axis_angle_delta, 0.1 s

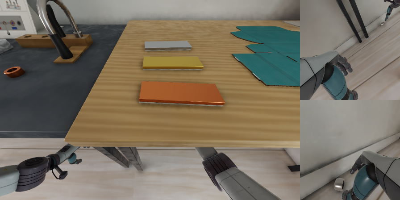R 973 -222 97, 40 31 -86, 60 -80 0, 38, tips 22 18 153, 21 98 155, 9 54 93. L 490 418 257, 1 0 -100, -100 8 -1, 60, tips 21 -17 153, 34 -98 154, 9 -98 155. Base. Head 0 50. Camera 342 0 945, 64 0 -77, 0 -100 0

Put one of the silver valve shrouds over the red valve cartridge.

right position: 1.3 -0.2 -0.6; rotation: -0.60 0.43 0.68 0.3; gripper: 3.8; thumb: 0.0 0.0 0.0; index: 0.0 0.0 0.0; middle: 0.0 0.0 0.0
left rotation: -0.31 -0.31 -0.90 0.1; gripper: 6.1; thumb: 0.0 0.0 0.0; index: 0.0 0.0 0.0; middle: 0.0 0.0 0.0
base: 0.0 0.0 0.0
